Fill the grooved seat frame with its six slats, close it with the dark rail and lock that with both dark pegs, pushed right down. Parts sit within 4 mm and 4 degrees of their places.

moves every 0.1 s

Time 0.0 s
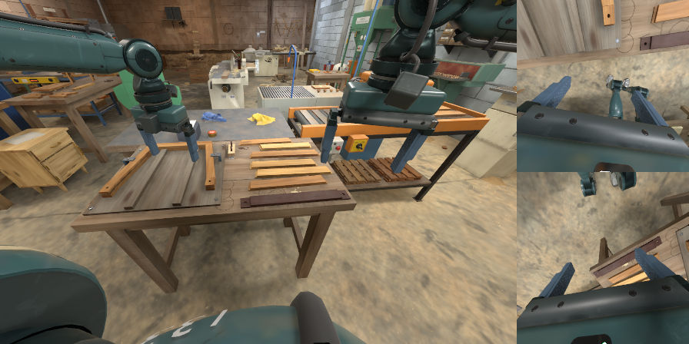C538 R546546315500600501403500525110e605503269 L445562346500600499597500476110e397498290 E514538

hold
B503501503
B509504509
B519509519
B528514529
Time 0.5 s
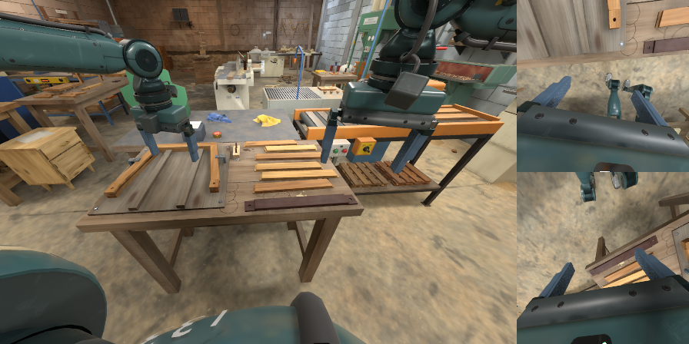C537 R546545315500600501403499525110e605503266 L445562347500600500597500476110e398498290 E514538

B537518537
B544521544
B551525551
B555528557
B559530562
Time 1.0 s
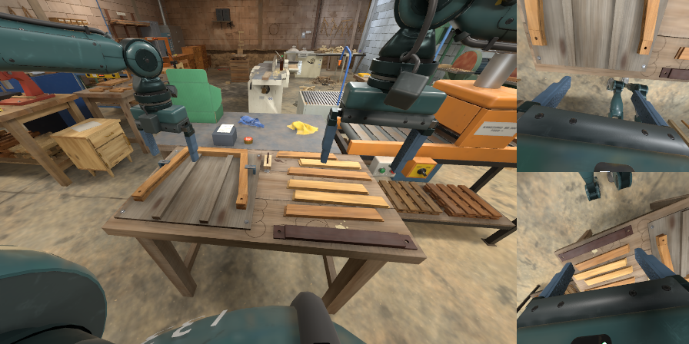C538 R546546315500600501403500525110e606503263 L445562346500600499597500476110e399498289 E514538

B561531563
B562532564
B561532563
B559531561
B556528558
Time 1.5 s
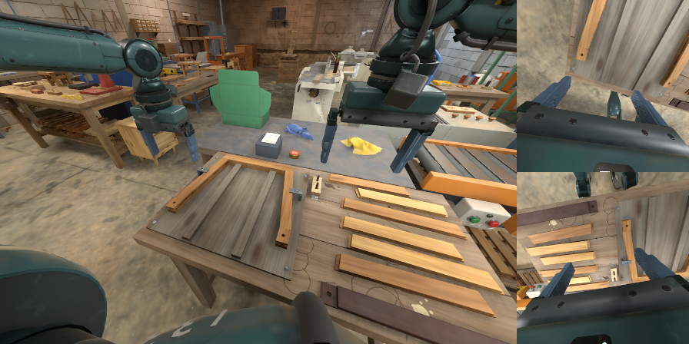C538 R546546315500600501403500525110e606503263 L445562346500600499597500476110e399498289 E514538

B552526554
B545522546
B538518538
B530514531
B521510522
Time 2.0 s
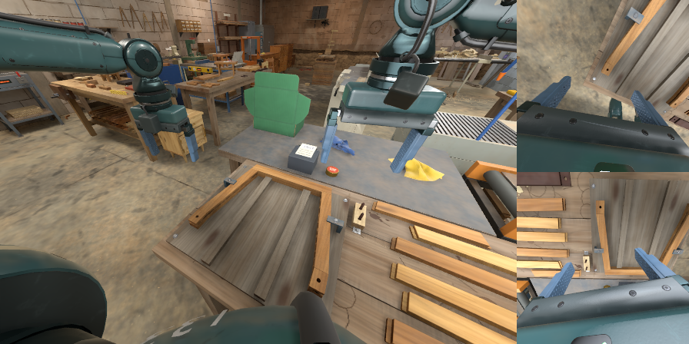C538 R546546315500600500403500525110e606503266 L445562346500600499597500476110e398498289 E514538

B511506512
hold
hold
hold
hold
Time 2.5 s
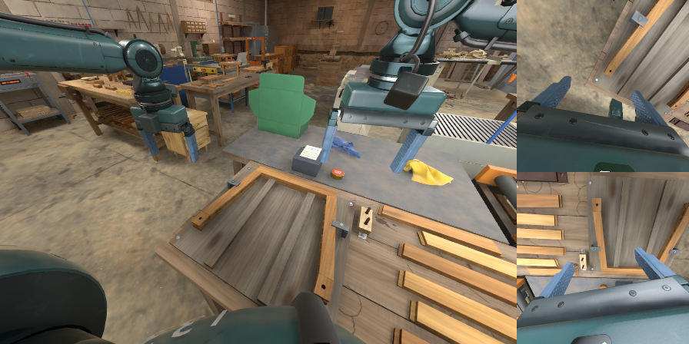C538 R546546315500600501403500525110e605503269 L445562347500600499597500476110e397498290 E514538

hold
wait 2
E493502
E470507
E438515
E409522
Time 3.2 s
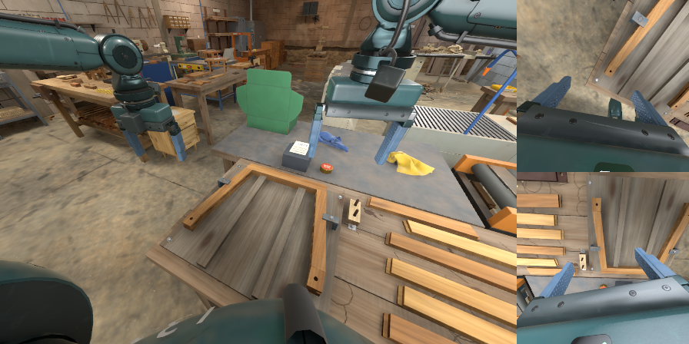C539 R537545319500600501401500515110e600502279 L433562340500600499599500486110e391498280 E508540

E397525
E406523
E435516
hold
hold
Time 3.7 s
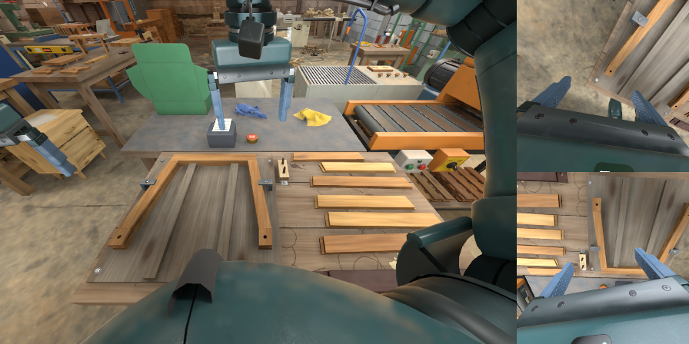C545 R496543328499600501404500472110e571500317 L393560304500600499596500528110e380495231 E484546

hold
hold
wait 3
Le503496500
Le507490500
Le509487501
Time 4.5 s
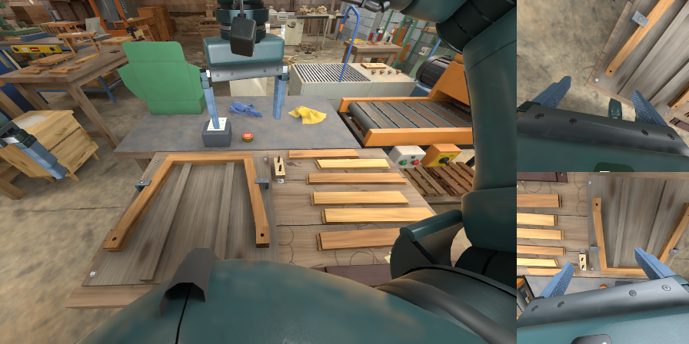C545 R495543328500600500404500471110e569500318 L392559302500600499596500529110e381493229 E483546

R503502501500505500460 L500500496500499500500
R508506504500513500460 L502500488500496500500e502495489
R516511508500524500460 L503500477500493500500
R525516512500537500461 L506499465500489500500
R530519515500545500500 L507500457500486500500
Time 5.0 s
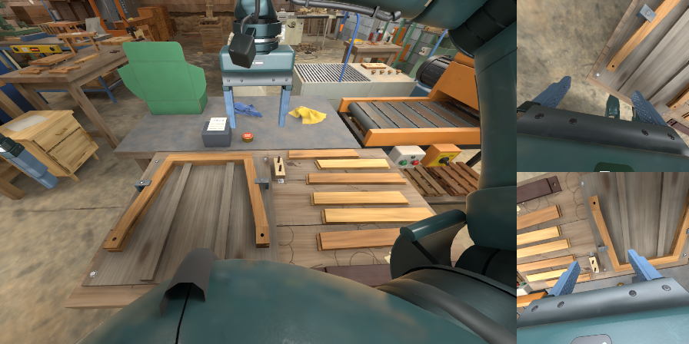C545 R501547331500600501400499505083e575502317 L393559293500600499592500539110e382492220 E483546

R532521516500549500500e528505492 L507500452500485500500
R532521517500549500500e527504491 L507500451500485500500e496517451
R532521516500549500500e525506491 L507500451500485500500e501516451
R532521516500549499500e524509492 L508500452499485500500e505516452
R532521516500549499500e522509492 L508500454499485500500e511513454
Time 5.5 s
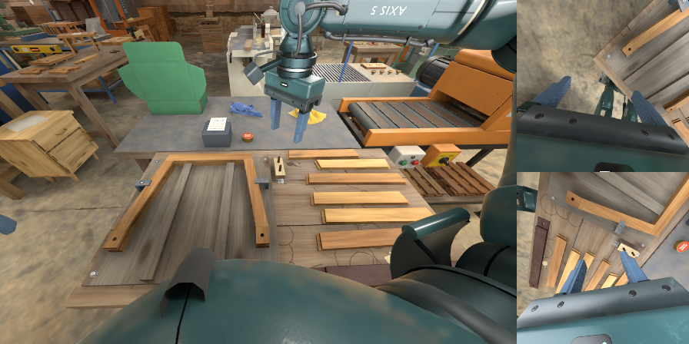C545 R518558340500600500441499581062e589505313 L397560268500600501578500562110e381500195 E483546

R532522517500550500500e521509491 L506500459499487500500e513511458
R532521517500549500500 L504500470499490500500e511508469
R532521517500549500500 L502500482499494500500
R532521517500549499500
R532522516500549499500 L500500498
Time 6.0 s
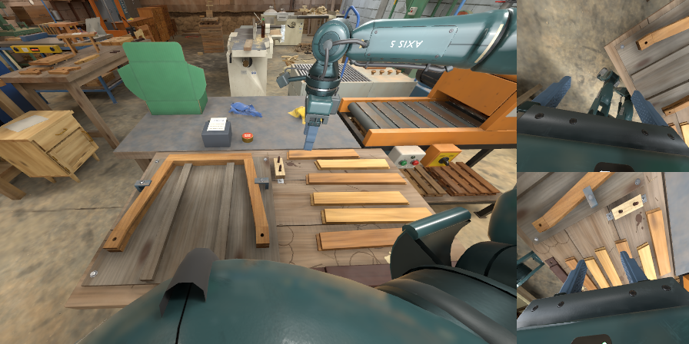C545 R536570349500600500527500596062e600511309 L399560255500600500568500573110e386504181 E483546

R532522517500550499500
R532521517500550500500 L500500500
R532521517500550500500
R532522516500550499500
R531521516501549499500
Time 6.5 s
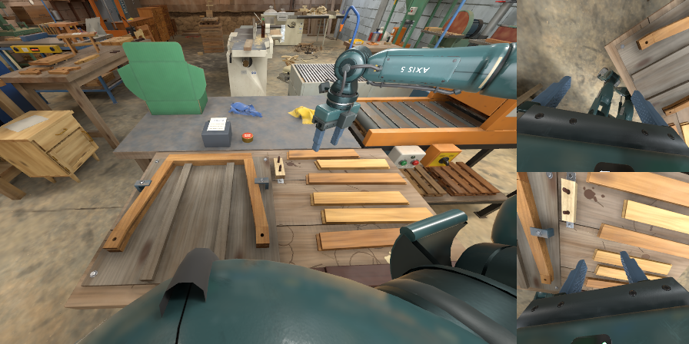C545 R552580357500600500590501544062e607518305 L399560255500600500568500573110e386504181 E483546

R531521517501549499500e510519496
R532521517500549499500e508518497
R533522517500549500500e505512498
R531521517500549500500e503506498
R531521516500549500500e502509500
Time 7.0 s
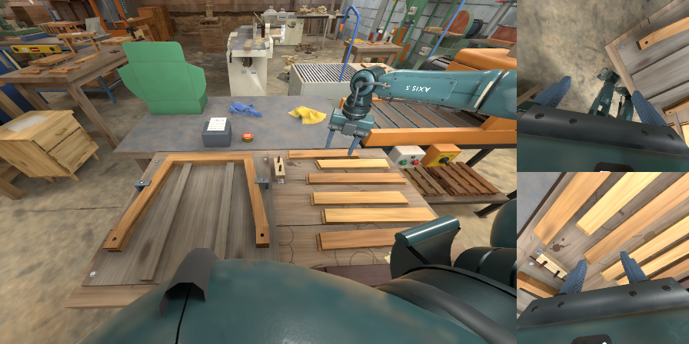C545 R570593366500600500586500449062e610525304 L399560255500600500568500573110e386504181 E483546

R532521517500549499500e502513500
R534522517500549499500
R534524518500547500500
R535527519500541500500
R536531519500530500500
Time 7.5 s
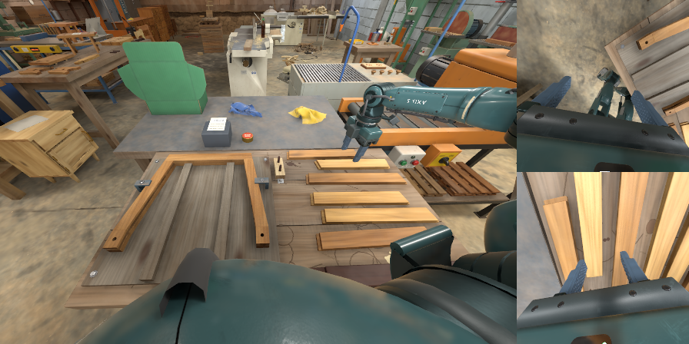C545 R589606376500600500518500402062e609531306 L399560255500600500568500573110e386504181 E483546

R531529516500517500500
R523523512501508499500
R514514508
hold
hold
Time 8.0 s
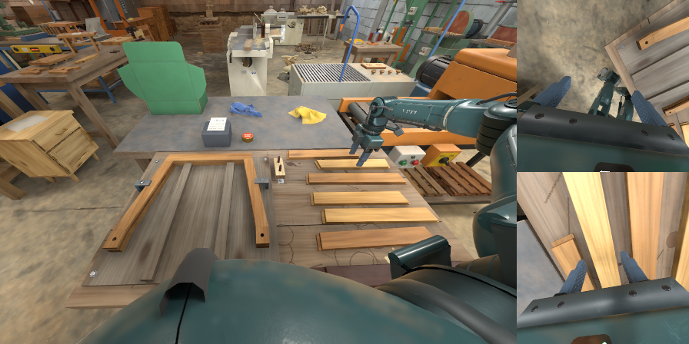C545 R599616381500600500501500400062e606536310 L399560255500600500568500573110e386504181 E483546

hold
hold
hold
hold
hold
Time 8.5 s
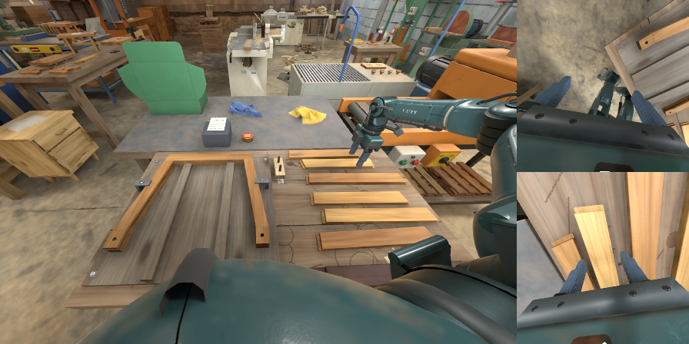C545 R599616381500600500502500400062e606536310 L399560255500600500568500573110e386504181 E483546

hold
R493501500500500500496
R485502500
R477502500
R474503500
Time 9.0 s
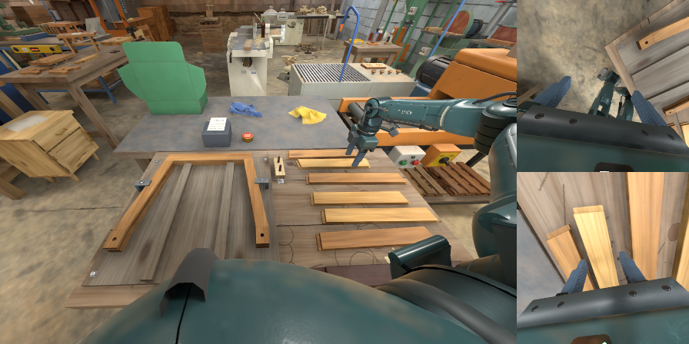C545 R594616381501600500502500400058e605536311 L399560255500600500568500573110e386504181 E483546

R473503500
R476504500
R484508500
R493512500e494503505
R498514500e495503504
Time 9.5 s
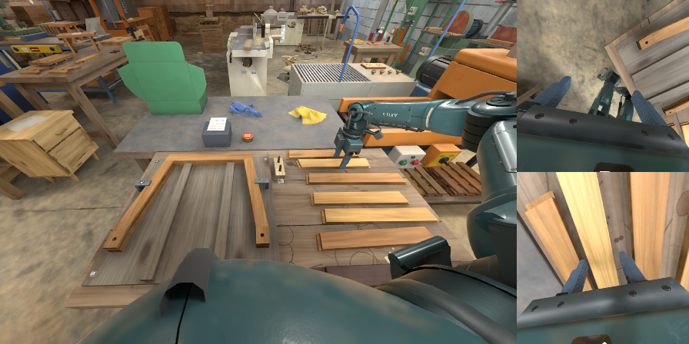C545 R584620381500600500502500400058e601536313 L399560255500600500568500573110e386504181 E483546

R499513500e496504503
R500508499
hold
hold
R500500500500500500478
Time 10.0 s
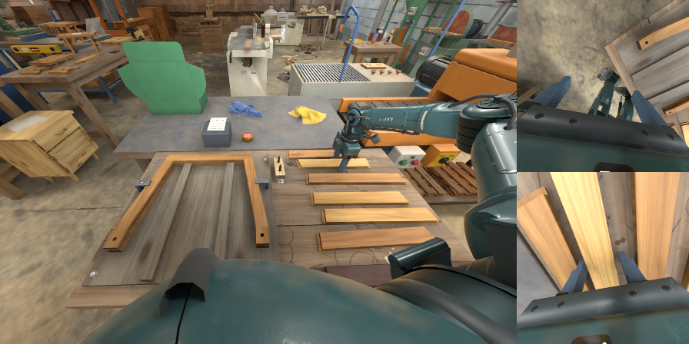C545 R583623381500600500502500400058e601537314 L399560255500600500568500573110e386504181 E483546

hold
hold
hold
hold
hold
R500490500
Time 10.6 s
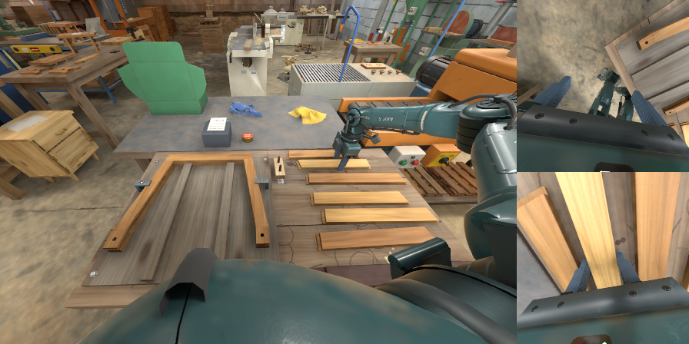C545 R583623381500600501502501400048e601537314 L399560255500600500568500573110e386504181 E483546

R500478500
R498463500500499501500
R494457499500496501500
R483466496500488500500
R470480491500479500500
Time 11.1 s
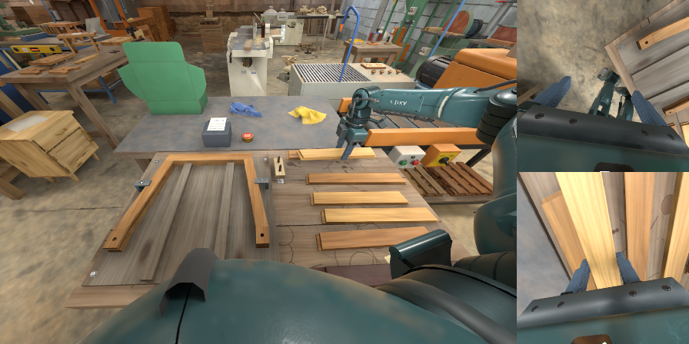C545 R582608381500600501506501400048e604531311 L399560255500600500568500573110e385504181 E483546

R457492487500471500500
R449497486500465500500e489493508
R445499485500462500500e484492511
R444499484500462500500
R445500484500462501500
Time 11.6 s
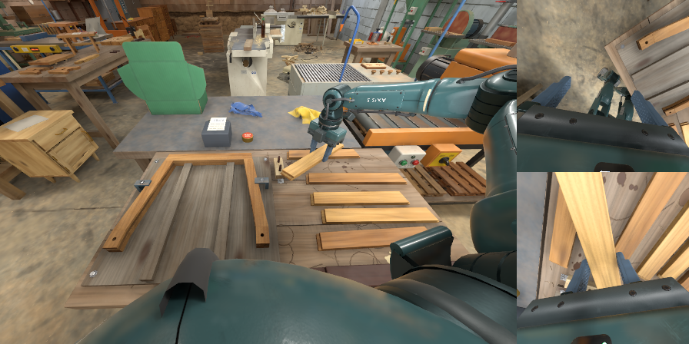C545 R554605373501600501567500425048e598527315 L399559255500600500568500573110e386504181 E483546

R445500484499461501500
R445500484499461500500
R445499484500461500500
R445499484500459501500
R446499484500458501500e467498513
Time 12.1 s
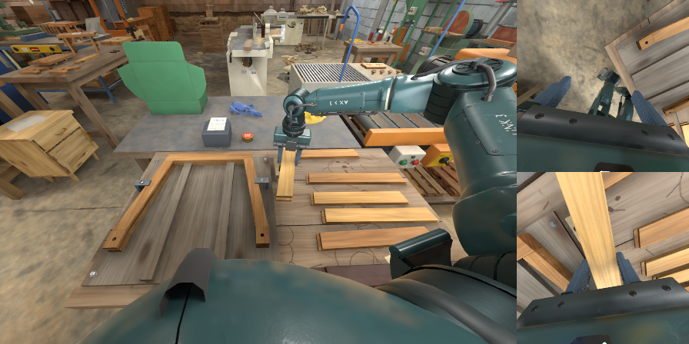C545 R525605364500600500599500489048e583527323 L399559255500600500568500573110e386504181 E483546

R445499484500458501500e462499513
R444500484500457500500e460501511
R445500485500455500500e459503509
R446499485500454501500e458504507
R446499484500454501500e455505505
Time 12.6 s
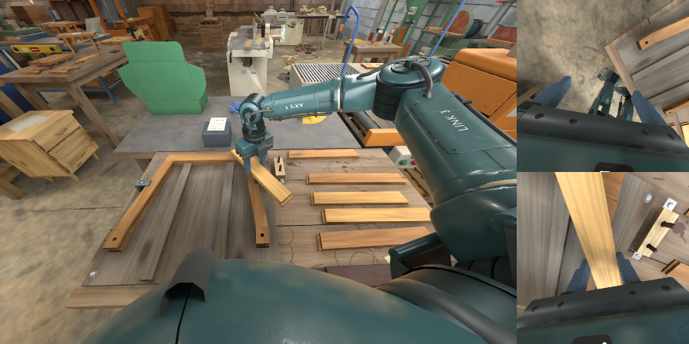C545 R495605356500600500576500565048e562528329 L399560255500600500568500573110e386504181 E483546

R445499484500454501500
R444499484500453501500
R445501485500456500500
R446504485500466500500
R449508485500477500500
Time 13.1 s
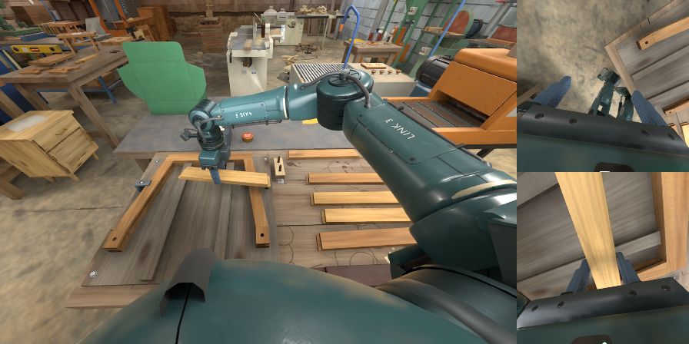C545 R466606347501600500507500600048e536533327 L399560255500600500568500573110e386504181 E483546

R460509488500489501500
R473508492
R487504497
R496501500500500500500
hold
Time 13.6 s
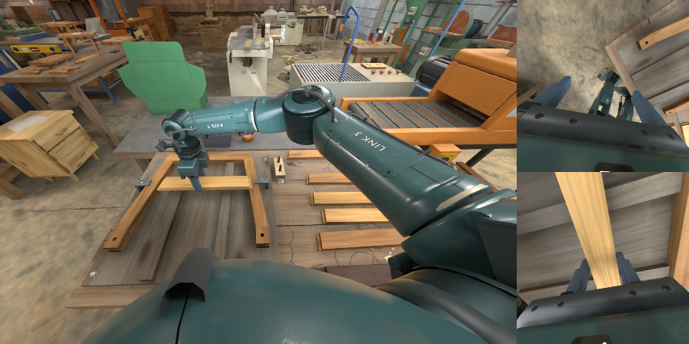C545 R453610344500600500497500600048e523537323 L399560255500600500568500573110e386504181 E483546

hold
hold
hold
R493498500
R486499499500499500500
R487506498
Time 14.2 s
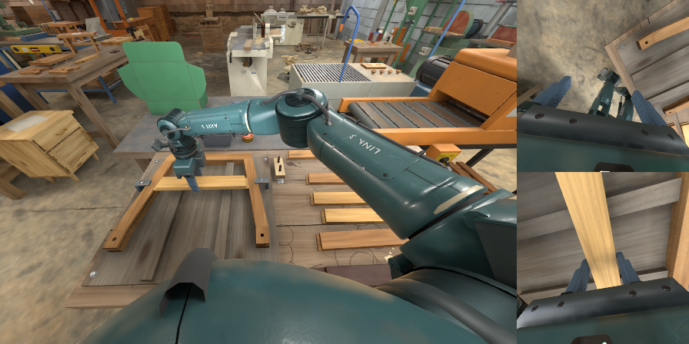C545 R449610344500600500497500600048e520538322 L399560255500600500568500573110e386504181 E483546

R493514499
R497519500
R499519502
R499513509
R500505516500500500510
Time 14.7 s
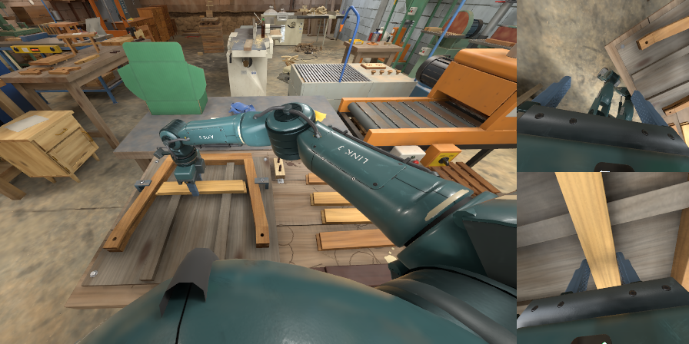C545 R448617346500600500496500600048e516543320 L399560255500600500568500573110e385504181 E483546

R500504517500500500506
R500502516
R500500509
hold
hold
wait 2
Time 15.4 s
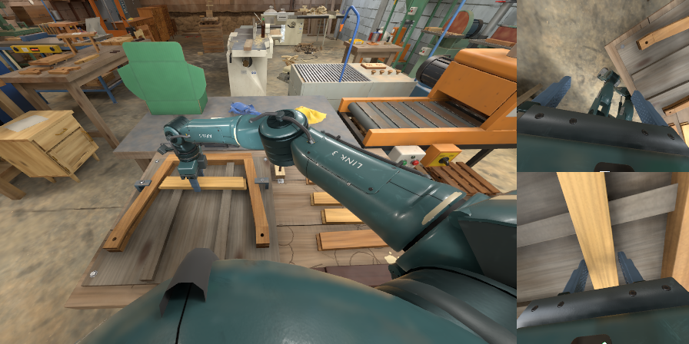C545 R448618351500600500496500600054e513545317 L399560255500600500568500573110e386504181 E483546

R500490500
R501480501
R506472502
R514471505500500500508
R527479510
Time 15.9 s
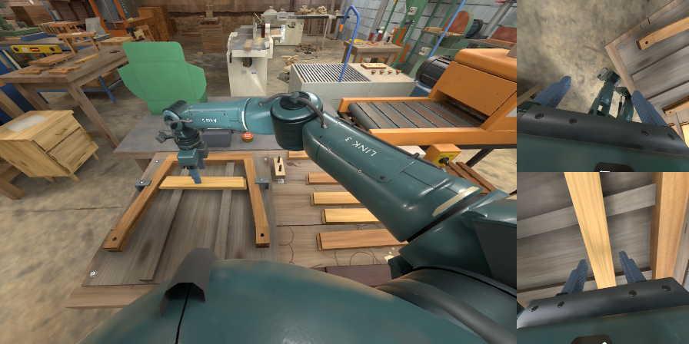C545 R452606352500600501496499600062e518539321 L399560255500600500568500573110e386504181 E483546

R539490514
R547498517
R551499519
R551500519e543493510
R551500519e541493507
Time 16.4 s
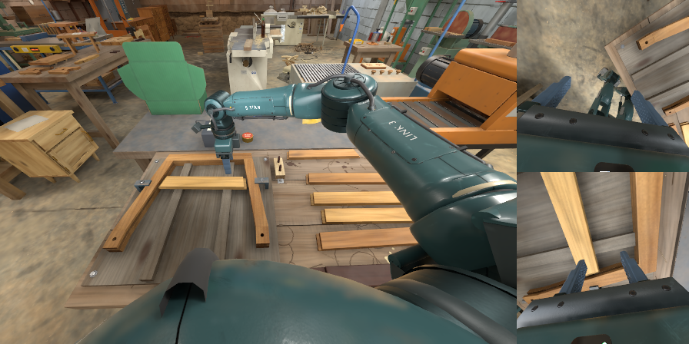C545 R478605362500600500496500600062e541534328 L399560255500600500568500573110e386504181 E483546

R550500519
R550500519
R551500519
R550500518
R551500519
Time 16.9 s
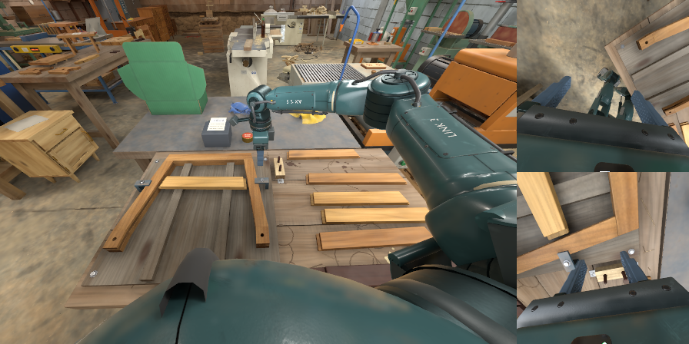C545 R505605372500600500496500600062e563533329 L399560255500600500568500573110e386504181 E483546

R550500519
R551500519
R550501518
R550501519
R550501519
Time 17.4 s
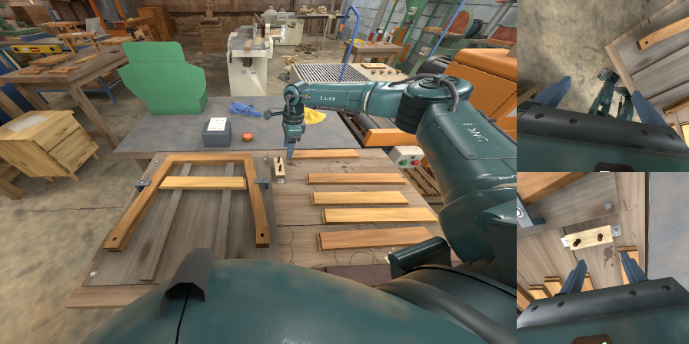C545 R532605382500600500496500600062e578534326 L399560255500600500568500573110e386504181 E483546

R550504519e517500493
R550507519
R549510519500501500500
R549513518
R548516518500500500500
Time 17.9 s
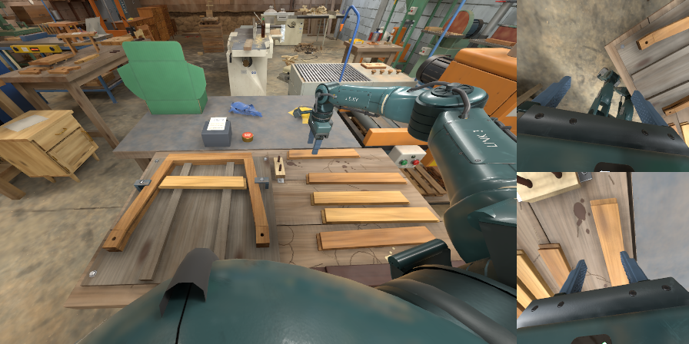C545 R558610392500600500497500600062e584537323 L399559255500600500568500573110e386503181 E483546

R543517517
R534515513
R523511509501500500500
R512505505
hold
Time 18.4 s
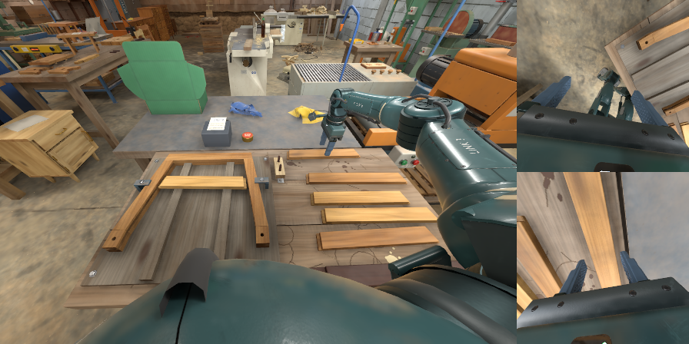C545 R572616397500600500497500600062e582543324 L399559255500600500568500573110e386503181 E483546

hold
hold
R501507501
R501515501
R501519500
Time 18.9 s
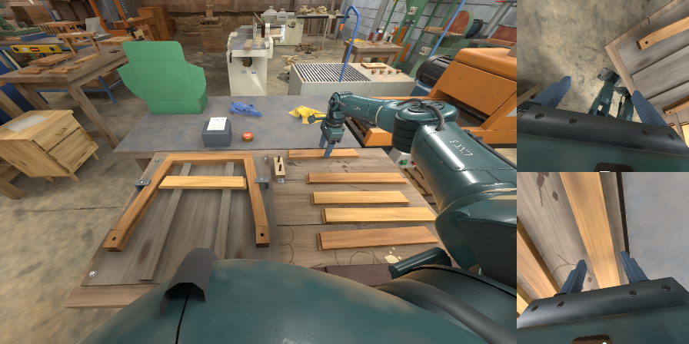C545 R572619397500600500497500600062e581545324 L399559255500600500568500573110e386503181 E483546

R501517500
R500510500
hold
hold
R501500500500500500474
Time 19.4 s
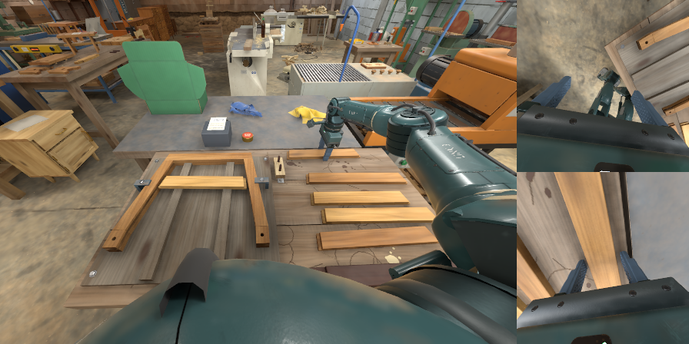C545 R572623397500600500497500600062e579547325 L399559255500600500568500573110e386503181 E483546

hold
R500500500
hold
hold
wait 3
R500489500
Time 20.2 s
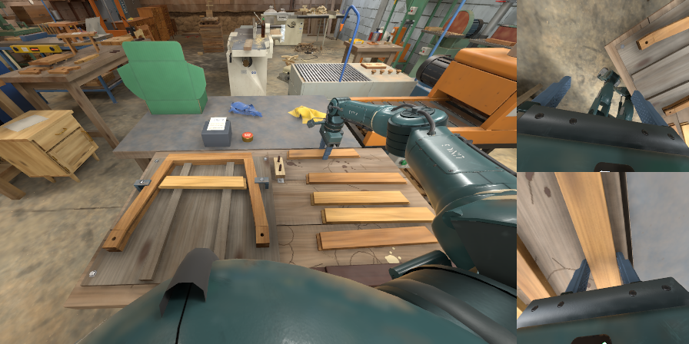C545 R572623397500600500497500600048e579548325 L399559255500600500568500573110e386503181 E483546

R499478500
R497464499
R493458495
R481465489
R469479482
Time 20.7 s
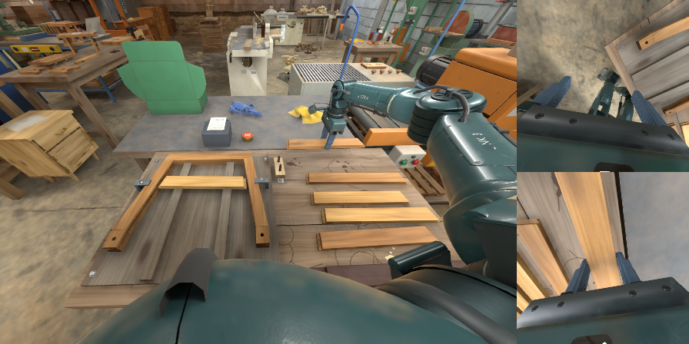C545 R570608396500600500497500600048e586538323 L399559255500600500568500573110e386503181 E483546

R458491477e508485496
R453496474e503489499
R450499472
R450500472
R450499473499500500500
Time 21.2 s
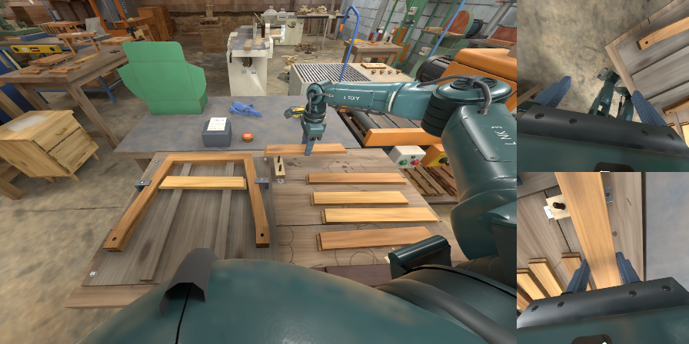C545 R544605381500600501497499600048e588533322 L399559255500600500568500573110e386504181 E483546

R450499473
R450499472500500500500
R450500472
R450499473e476495508
R451499473e473494508
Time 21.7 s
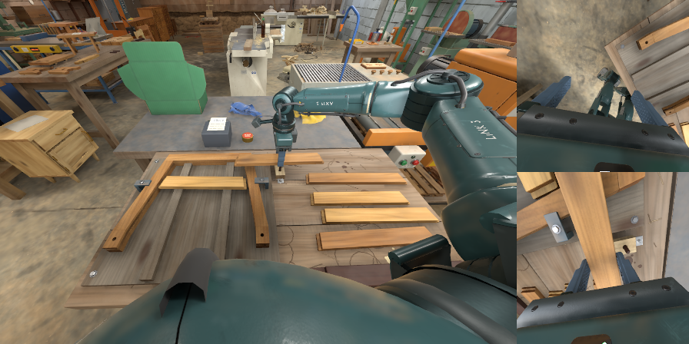C545 R517605367500600500497500600048e578532326 L399559255500600500568500573110e386504181 E483546

R450499472
R451499472
R451500473
R451499474500500500500
R450499473
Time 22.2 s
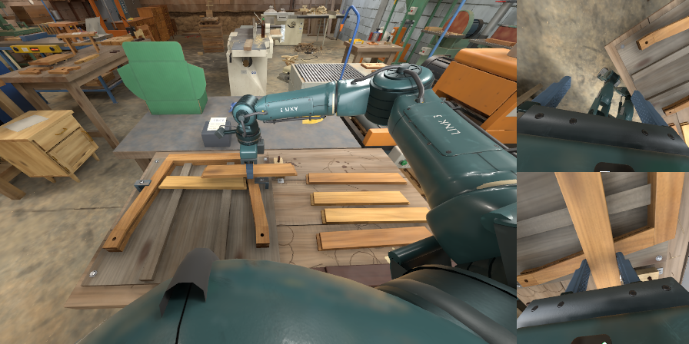C545 R491605352500600500497500600048e560531329 L399559255500600500568500573110e386504181 E483546

R450500472
R451502472
R451504473
R452506474500500500500e455503492
R454508475
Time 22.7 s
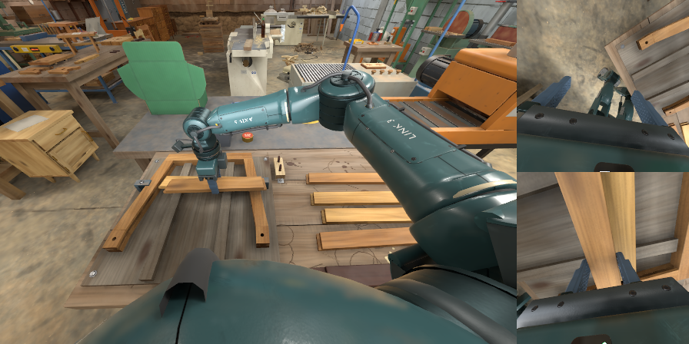C545 R465607338500600500497500600048e537533327 L399559255500600500568500573110e386503181 E483546

R463507480
R475505486
R487503493
hold
hold
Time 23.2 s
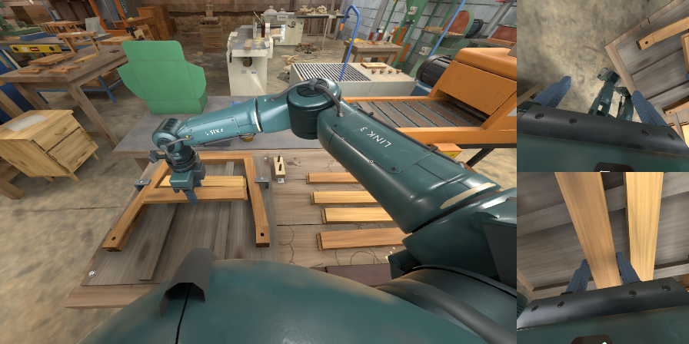C545 R453609331500600500497500600048e525535324 L399559255500600500568500573110e386503181 E483546

hold
hold
R501507500
R501515500
R501519500
